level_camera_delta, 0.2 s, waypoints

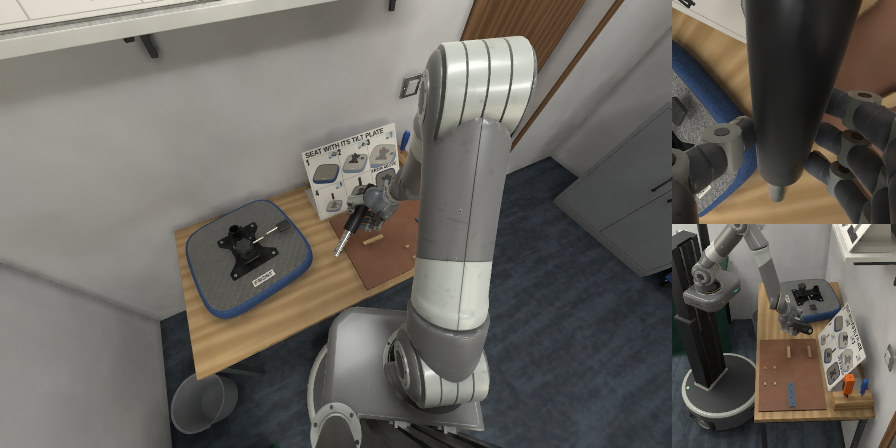R 82 748 514, -47 86 19, 83 50 -23, 42, tips 0 -32 175, 30 32 178, 0 33 178, -30 29 178. Base. Head 5 57. Camera 932, 0 84 54, 100 0 0

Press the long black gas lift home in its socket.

R459482501513487502486t500528490i500483495m500484496r500482494 B500500500
